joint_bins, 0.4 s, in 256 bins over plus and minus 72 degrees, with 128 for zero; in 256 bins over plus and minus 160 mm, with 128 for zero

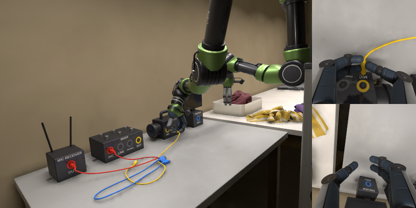R joints 8 -12 119 -34 -86 -122, 400 -331 151, 0 0 -100, -34 94 0, 27, tips 0 -23 146, 12 21 146, -12 21 146. L joints -35 21 61 -34 -104 -59, 497 5 42, 0 0 -100, 3 100 0, 4, tips 0 11 126, 12 -9 130, -12 -11 129. Torso joints 747. Base. Camera -209 768 385, 73 -66 -18, -68 -73 -7

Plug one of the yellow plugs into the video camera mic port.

128 128 128 128 128 128 55 128 128 128 128 128 128 128 128 128 129 132 123 127 130 128 0 128 124 125 128 131 126 128 131 126 128 128 128 128
